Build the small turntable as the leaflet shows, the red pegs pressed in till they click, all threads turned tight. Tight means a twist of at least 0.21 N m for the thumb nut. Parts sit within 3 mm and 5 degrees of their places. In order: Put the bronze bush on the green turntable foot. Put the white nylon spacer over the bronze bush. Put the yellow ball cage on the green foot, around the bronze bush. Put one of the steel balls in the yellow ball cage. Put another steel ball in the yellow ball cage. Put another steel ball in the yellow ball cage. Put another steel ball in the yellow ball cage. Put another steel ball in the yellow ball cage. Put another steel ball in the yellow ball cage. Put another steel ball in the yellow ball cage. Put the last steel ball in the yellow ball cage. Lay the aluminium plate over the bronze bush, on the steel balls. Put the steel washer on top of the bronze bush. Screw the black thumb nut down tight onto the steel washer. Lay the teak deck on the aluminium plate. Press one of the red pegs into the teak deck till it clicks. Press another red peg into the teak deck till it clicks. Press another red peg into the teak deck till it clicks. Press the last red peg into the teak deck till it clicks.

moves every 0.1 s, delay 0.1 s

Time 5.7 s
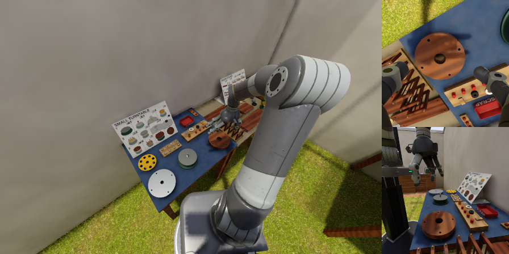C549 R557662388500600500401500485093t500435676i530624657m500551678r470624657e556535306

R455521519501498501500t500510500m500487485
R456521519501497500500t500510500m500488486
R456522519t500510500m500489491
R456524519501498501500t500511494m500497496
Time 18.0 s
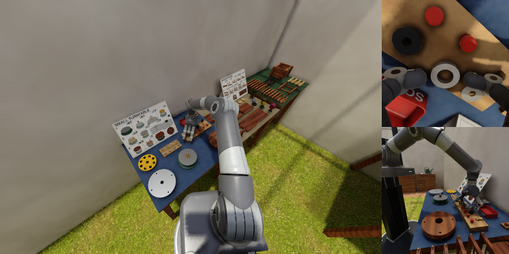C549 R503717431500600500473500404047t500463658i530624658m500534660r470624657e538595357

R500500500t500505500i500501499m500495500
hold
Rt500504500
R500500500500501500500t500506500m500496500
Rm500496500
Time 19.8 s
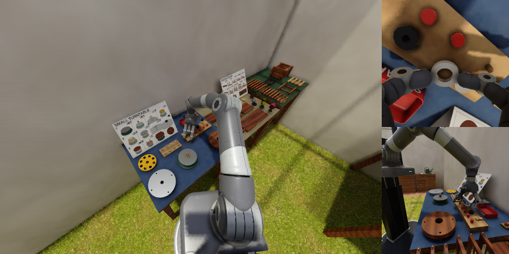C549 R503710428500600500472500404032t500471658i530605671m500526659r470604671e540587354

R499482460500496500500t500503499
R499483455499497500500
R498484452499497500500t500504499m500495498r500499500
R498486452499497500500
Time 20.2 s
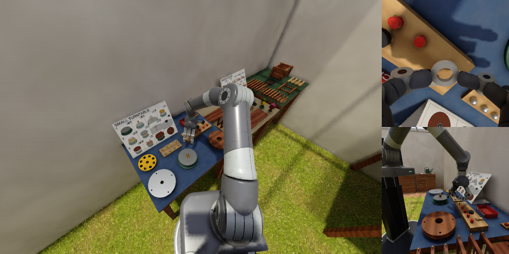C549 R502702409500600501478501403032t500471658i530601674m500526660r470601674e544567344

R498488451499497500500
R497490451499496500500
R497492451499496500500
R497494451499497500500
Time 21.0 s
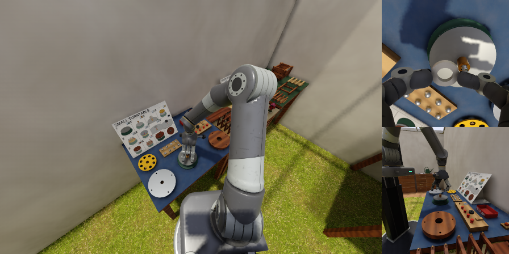C549 R499695370500600501487501401031t500471658i530600674m500526660r470600674e542548328

R493510486
R493514496
R495516500
R499515500
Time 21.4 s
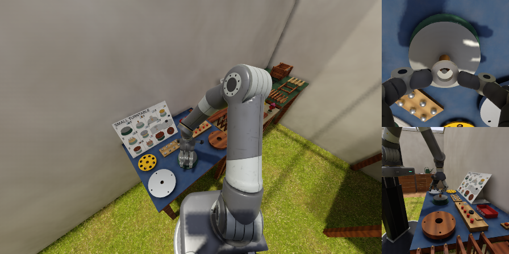C549 R496700363500600500490500401031t500471658i530600674m500526660r470600674e538548329

R500508500
hold
hold
R500500500
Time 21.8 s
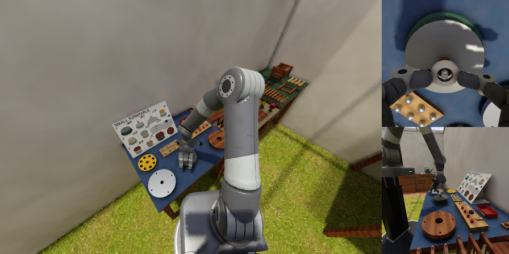C549 R496704363500600500490500401031t500471658i530600674m500526660r470600674e537551331

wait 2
R499501500
R499503500
R500504500
R500504500
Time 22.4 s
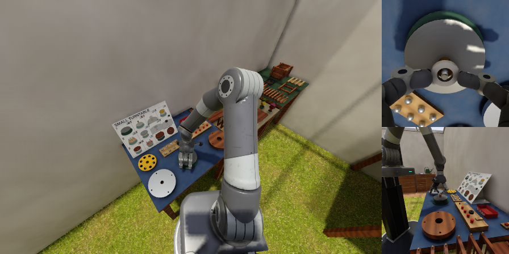C549 R495705363500600500489500401031t500471658i530600674m500526660r470600674e537551332

R500504500
R500503500
hold
hold
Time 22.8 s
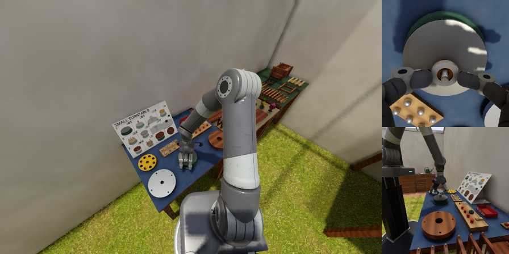C549 R495706363500600500490500401031t500471658i530600674m500526660r470600674e536552332

R500503500
R500507500
R500510500
R500511500
R500510499
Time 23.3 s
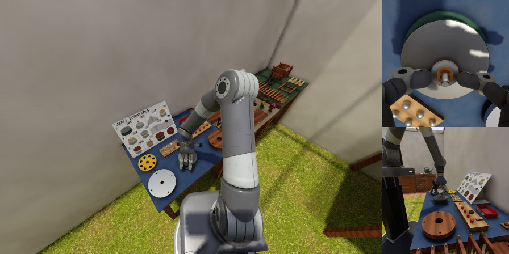C549 R495709363500600500490500401031t500471658i530600674m500526660r470600674e535555335

R500507500
R500503500
R500501500
hold
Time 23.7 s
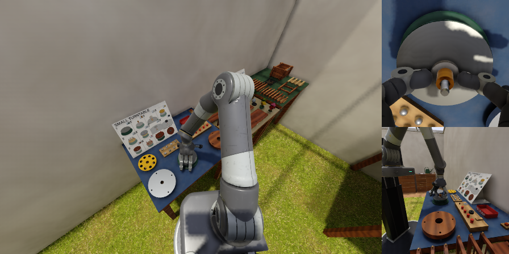C549 R495712363500600500490500401031t500471658i530600674m500526660r470600674e534556336

hold
Rt500502499m500497499
Rt500500499m500499500
Rt500498500m500502500
Rt500497500m500503500
Rt500496500m500505500
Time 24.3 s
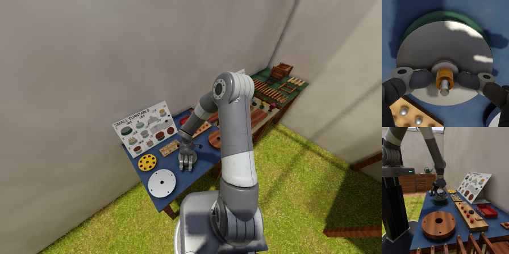C549 R495712363500600500490500401032t500470658i530600674m500526660r470600674e534556336

Rt500493500i500507496m500508500r500507496
Ri500515490m500506500r500515491
R500498500t500496500i500516489r500519488
R500491500i500516489r500516489
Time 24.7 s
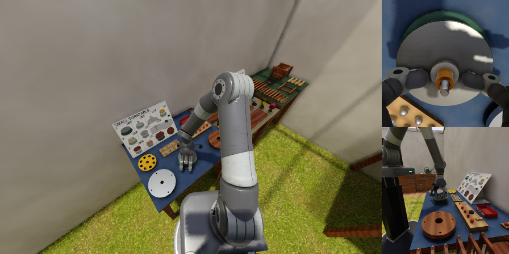C549 R495712363500600500490500401045t500465658i530606670m500533660r470606670e534556336

R501482500i500510492r500510492
R501474500i500507494r500506495
R498472499
R487477499i500503498r500502498
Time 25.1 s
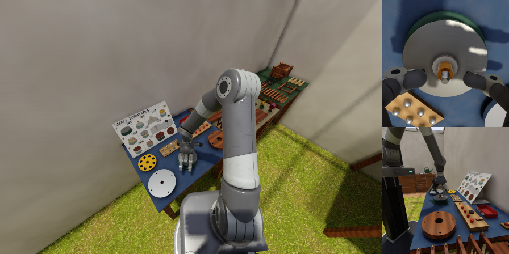C549 R495705363500600500490500401048t500463658i530622659m500534660r470622659e536552332

R475484498500501500500
R462490497
R454494495
R450497495
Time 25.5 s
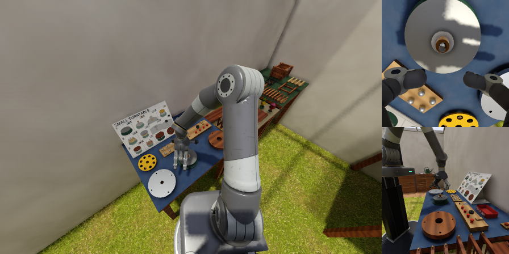C549 R485697362500600500489500401048t500463658i530625657m500534660r470624657e533548328

R448499495
R448501495
R449503495
R450504495
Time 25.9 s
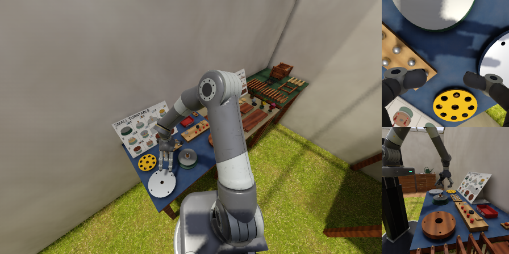C549 R463696360500600500489500401048t500463658i530625657m500534660r470624657e520553331

R450505495
R449507495
R450509495
R454511495
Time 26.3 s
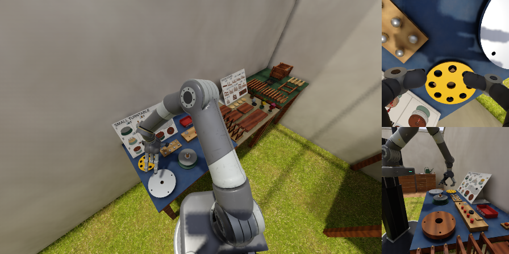C549 R440699358501600500489500401048t500463658i530625657m500534660r470624657e506561333

R459513496500499501500
R471514497
R483514498
R493508499
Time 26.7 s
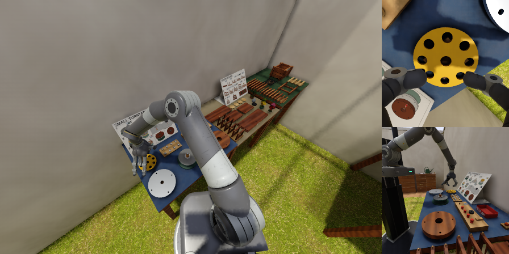C549 R423705356501600499489499401048t500463658i530625657m500534660r470624657e494571334

hold
hold
R500500500
hold
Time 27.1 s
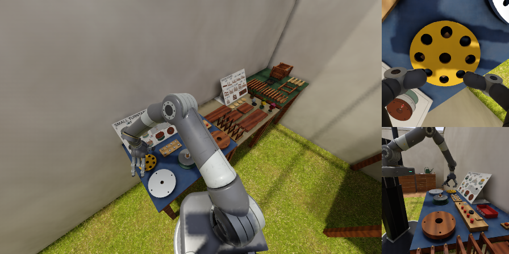C549 R421707356500600500490500401048t500463658i530625657m500534660r470624657e492573334

Rt500494508i500495504m500507507r500496504
Rt500479517i500486510m500524516r500485511
Rt500461519i500479515m500543518r500474517
Rt500453511i500473516m500546510r500475516
Rt500468504i500478511r500480510
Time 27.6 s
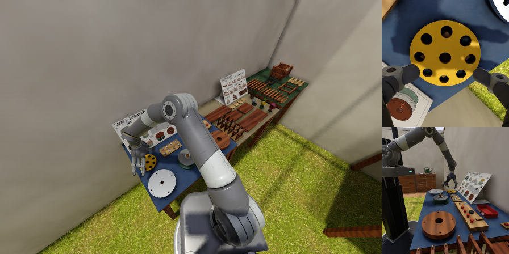C549 R420707356500600500490500401091t500445674i530612666m500559676r470611667e492573334

Rt500483499i500486506
Rt500492498i500495502m500504499
Rm500502500r500498501
R501501500t500501499i500494501m500496500r500495501
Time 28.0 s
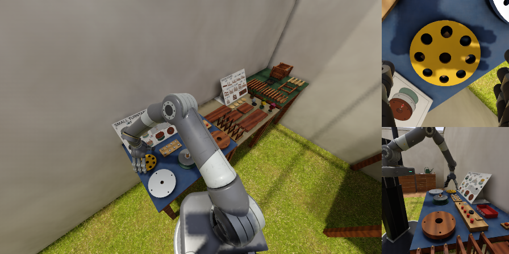C549 R420707356500600500490500401152t500411677i530591677m500589678r470591677e492573334

R501508500t500504499m500494500r500494500
R500515500i500495500m500495500
R500521499t500499500i500501500m500501500r500501500
R500523499t500503502i500498501m500499501r500499501
